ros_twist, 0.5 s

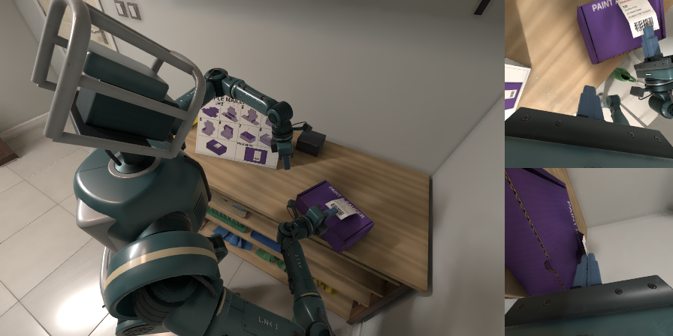R 566 -73 117, 97 19 -14, 14 3 99, 0. L 461 108 205, 17 -17 -97, -35 -93 10, 0. Base. Camera 134 -394 776, 25 66 -71, 94 -34 3

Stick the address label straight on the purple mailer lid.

right_twist: {linear: {x: -0.006, y: -0.001, z: -0.020}, angular: {x: 0.00, y: 0.00, z: 0.00}}
right_gripper: {position: 0.000}
left_twist: {linear: {x: 0.214, y: -0.119, z: -0.059}, angular: {x: -0.24, y: -0.45, z: -0.66}}
left_gripper: {position: 0.000}
cmd_vel: {linear: {x: 0.000, y: 0.000}, angular: {z: 0.000}}
